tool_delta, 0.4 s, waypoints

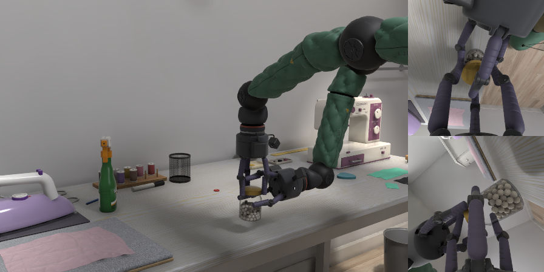R 117 347 1147, -88 8 -46, 7 100 4, 67. L 125 336 1150, 0 100 0, 95 0 -31, 54. Camera 455, 0 17 99, 100 0 0

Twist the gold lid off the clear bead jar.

R499500500500500499461 L500500500500500457515
